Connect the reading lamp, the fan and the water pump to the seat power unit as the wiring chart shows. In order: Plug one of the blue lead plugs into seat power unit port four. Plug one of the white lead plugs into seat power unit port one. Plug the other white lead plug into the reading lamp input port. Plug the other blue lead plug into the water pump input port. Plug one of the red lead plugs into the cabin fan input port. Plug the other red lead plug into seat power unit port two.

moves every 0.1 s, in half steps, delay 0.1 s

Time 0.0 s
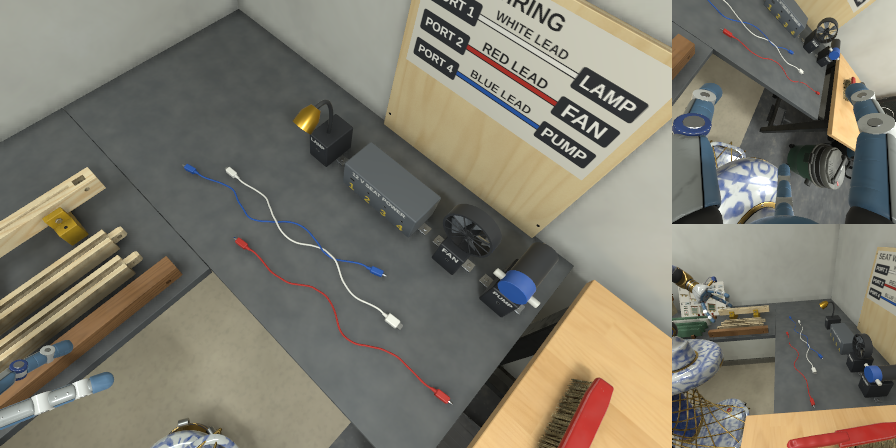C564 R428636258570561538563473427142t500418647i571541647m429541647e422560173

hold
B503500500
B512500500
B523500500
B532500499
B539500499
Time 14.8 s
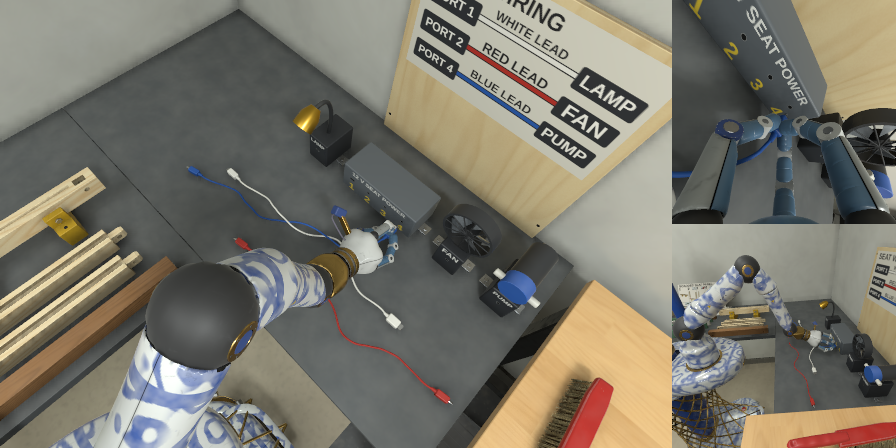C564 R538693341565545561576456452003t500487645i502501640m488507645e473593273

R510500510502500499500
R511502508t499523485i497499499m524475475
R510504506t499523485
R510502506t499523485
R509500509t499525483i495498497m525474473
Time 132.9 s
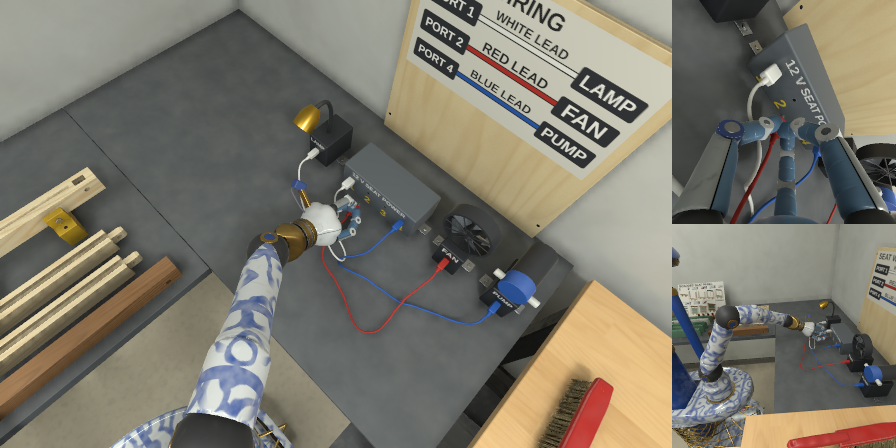C564 R518695356564546562577456453001t500497641i486495627m504506639e469632244

R501500502t500512493i508503511m508485491
Rt500487507i528516526m478502514
Rt500489506i528517524m481506513
Ri525517520
Rt500498501i519511513m492501503
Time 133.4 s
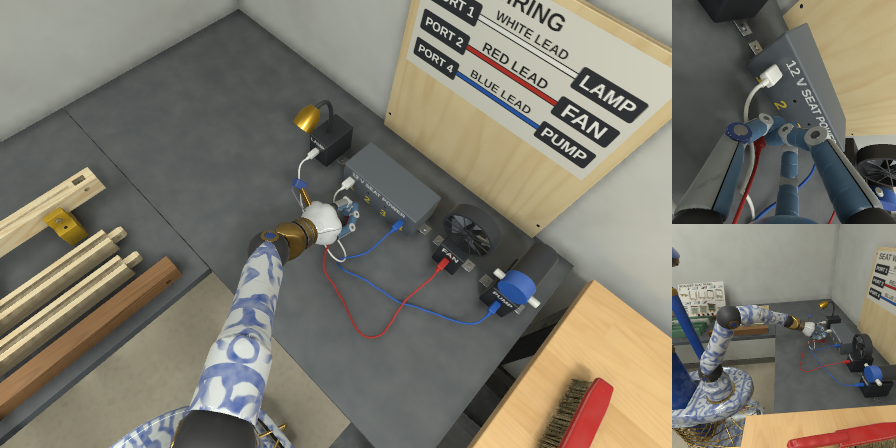C564 R518695356564546561576456453003t500488646i494497636m497509645e469632244

Rt500499502m496495501
Rt500502499i505503503m499497500
Rt500501499i501501501m499497500
R495498496t500496498i505503500m495501499
R491496491t500487499i510506500m490504500
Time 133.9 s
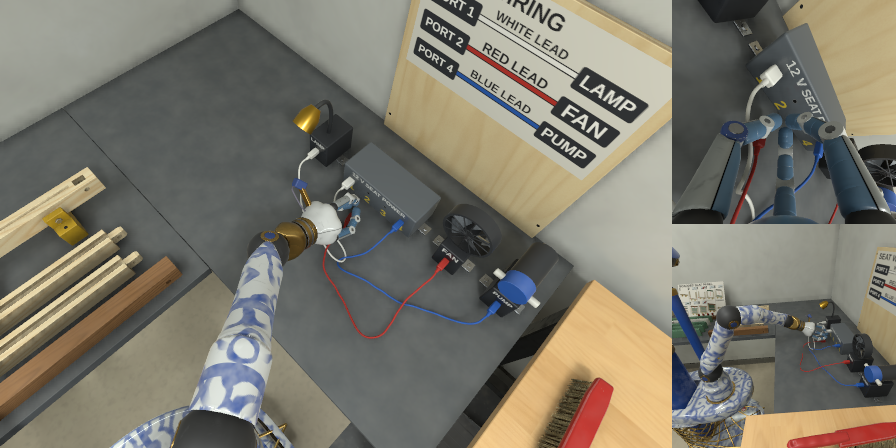C564 R518695356564546561576456453006t500489646i510505647m491507647e469632244

R479488479t500485499m490505500
R466484468t500492500
R466484468t500499501
R479490479
R492496490
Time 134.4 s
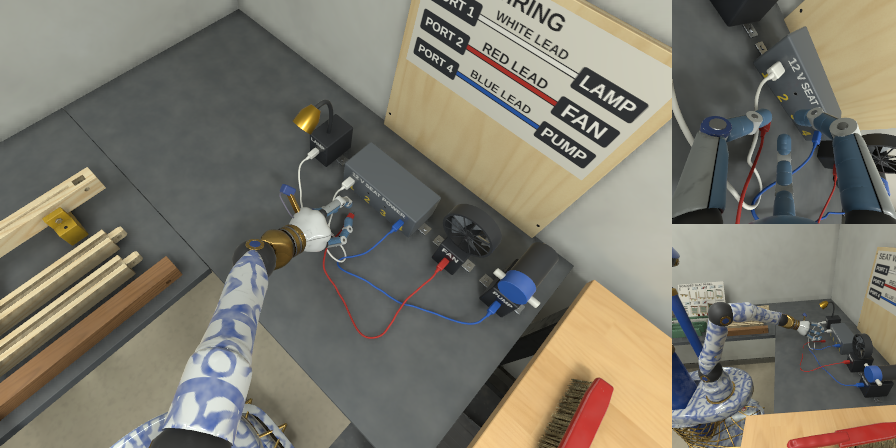C564 R511692350564546562576456453029t500476646i519511647m481511646e463628238

R495498496
hold
hold
hold
hold
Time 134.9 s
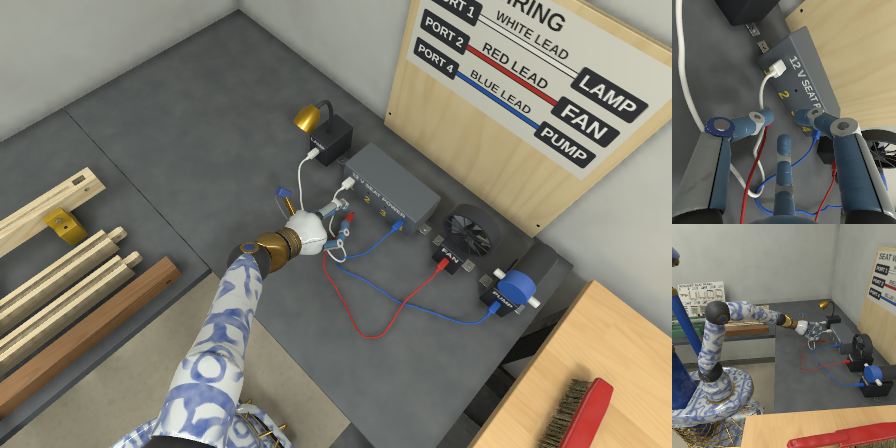C564 R511691349564546561576456453029t500477647i519511647m480512646e462627238

hold
R494492494
R485482485
R467464470
R456452458
R462458464
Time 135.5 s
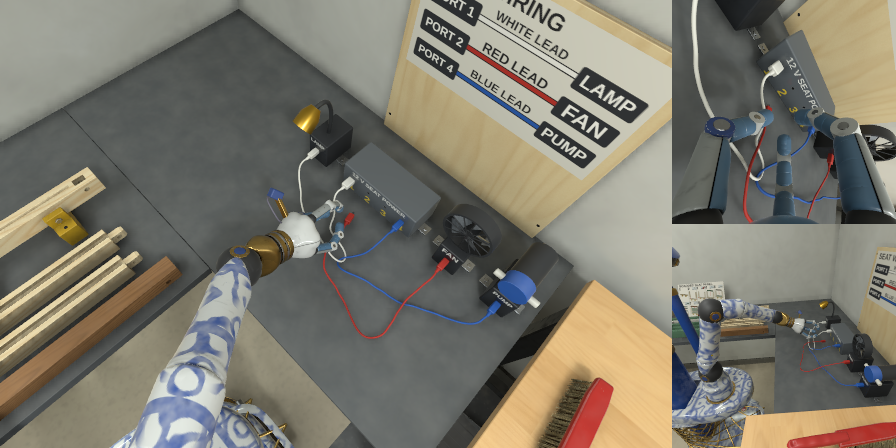C564 R505685343564546562576456453029t500477647i519511647m480512646e453623231

R477476479
R491490491
hold
R499498498
hold
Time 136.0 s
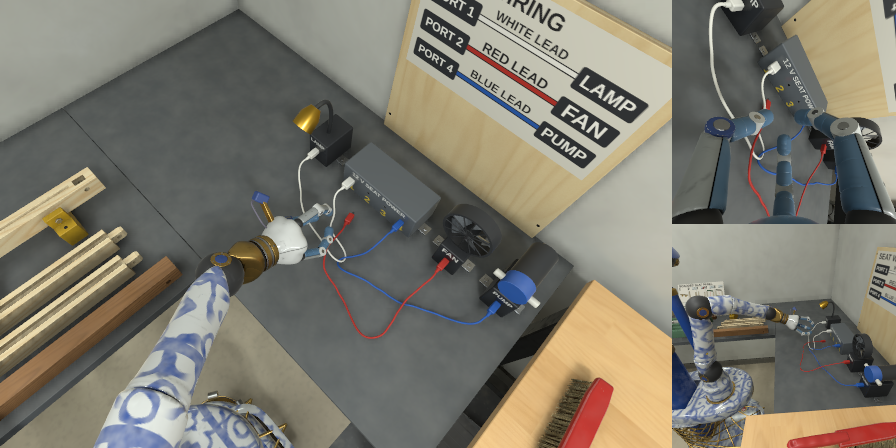C564 R502681340564546561576456453029t500477647i519511647m480512646e448622228

hold
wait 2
R507502505498496501500
R517504511496490502500
R535510522493482504500
R550514529490472508500
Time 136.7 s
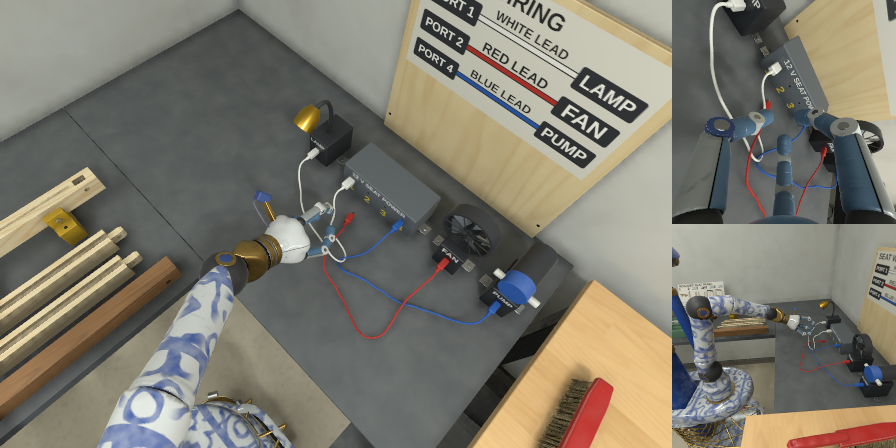C564 R504682342561548563579456457029t500477647i519511647m480512646e451622229

R561518535489468509500
R559514536490468508500
R545508528494476506500
R527502512497486504500
R510500506498492501500
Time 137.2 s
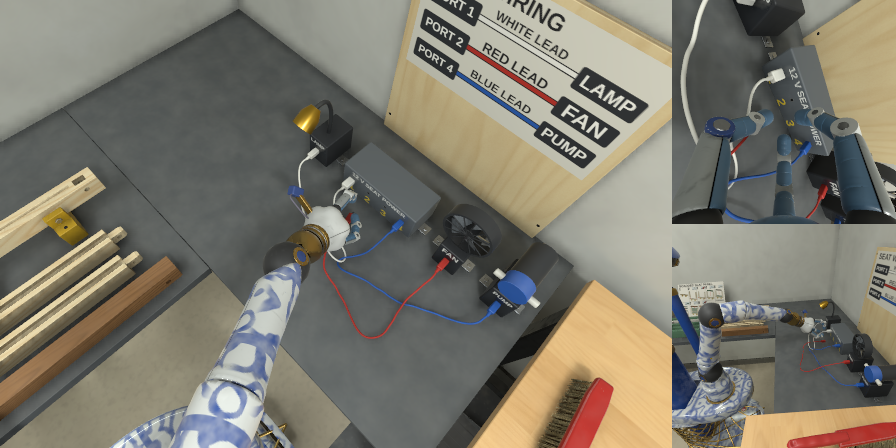C564 R516686350542557571589459481029t500477647i519511647m480512647e469628231

hold
R503500501
hold
hold
hold
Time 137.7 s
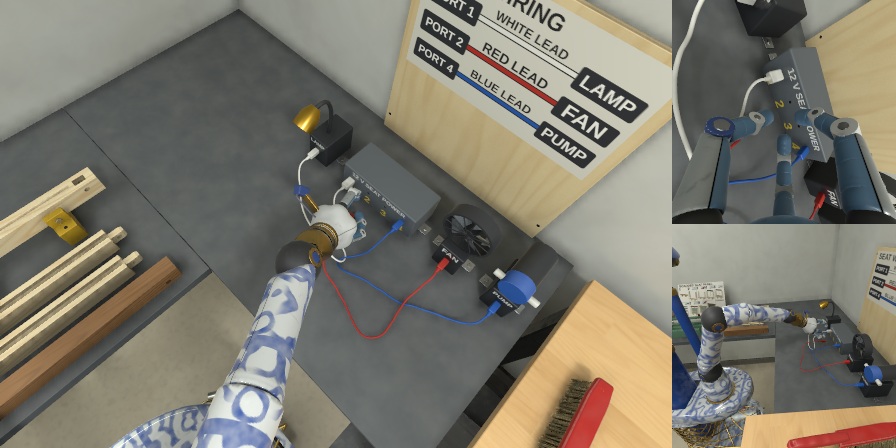C564 R517686351540557572589459483029t500477647i519511647m480512647e470628231

hold
R500504500
R500512500
R501526502
R502536504
R502544504
R499544503
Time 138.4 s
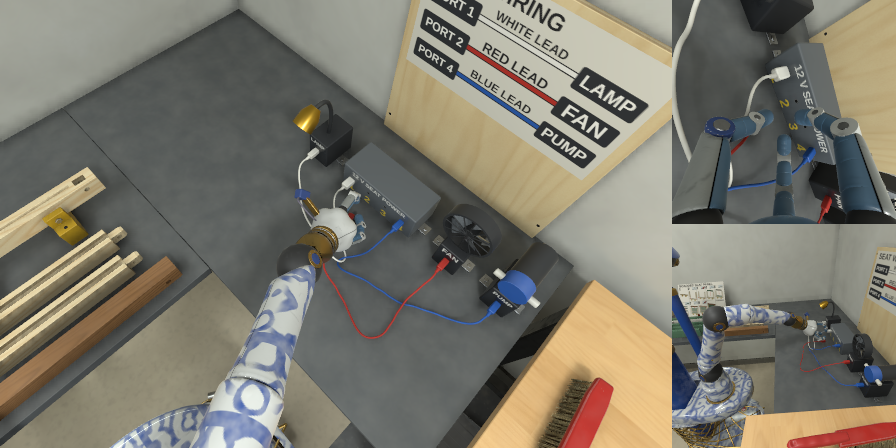C564 R517692351540557572589459483029t500477647i519511647m480512647e470629234

R499530503
R501516502
R502506499
R500504500
hold
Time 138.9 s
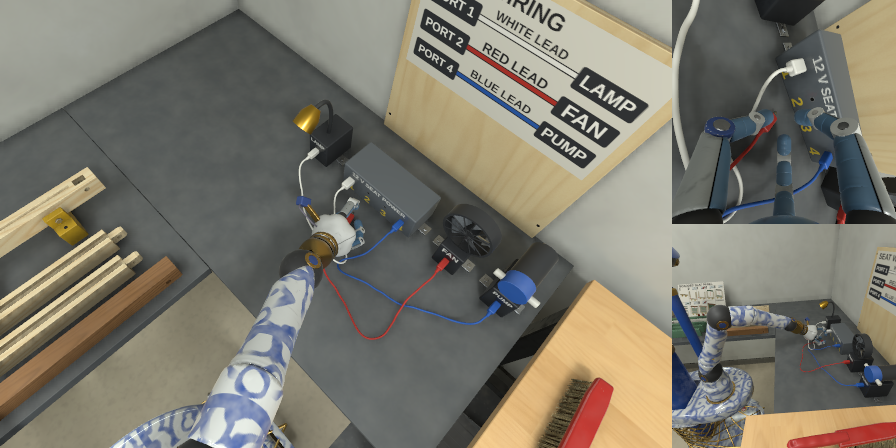C564 R517698352540557572590459483029t500477647i519511647m480512647e469629236

hold
hold
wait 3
R500504500500502500500
R498510501500504500500
R496516502500506500500
